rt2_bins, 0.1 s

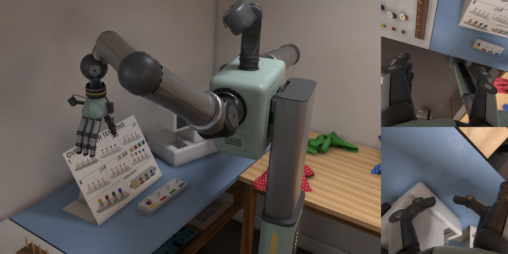R 260 -423 125, 1 1 -100, -48 88 1, 31, tips 0 -25 129, 23 102 129, 0 24 130, -23 103 129. L 409 339 428, 0 0 -100, 0 -100 0, 126, tips 0 76 145, 23 -74 147, 0 -74 147, -23 -74 147. Base. Camera -312 1330 1047, 35 -83 -43, -92 -40 2

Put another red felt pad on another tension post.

0 119 108 128 128 128 130 192 128 128 128 128 128 128 128 128 128 128 128 128 128 128 128 128 128 128 0 128 128 128 128 128 128 128 128 128 128 128 128 128 128 128
